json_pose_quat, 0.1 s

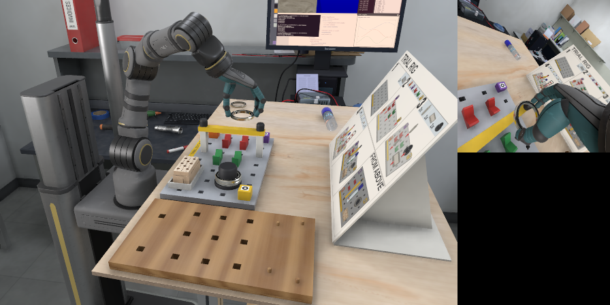R 414 -80 135, 0 1 -100, 94 35 1, 54, tips 13 7 105, 18 74 105, 4 73 106. Base. Camera 578 -894 438, -21 87 -44, 97 23 -1
{"arm": {"position": [0.414, -0.080, 0.135], "rotation": [0.003, -0.571, -0.821, -0.006], "gripper": 0.054, "thumb": [0.013, 0.007, 0.105], "index": [0.018, 0.074, 0.105], "middle": [0.004, 0.073, 0.106]}, "base": [0.000, 0.000, 0.000]}

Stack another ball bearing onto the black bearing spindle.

{"arm": {"position": [0.412, -0.156, 0.146], "rotation": [-0.001, -0.573, -0.819, -0.006], "gripper": 0.039, "thumb": [0.013, 0.012, 0.104], "index": [0.017, 0.070, 0.105], "middle": [0.004, 0.071, 0.105]}}
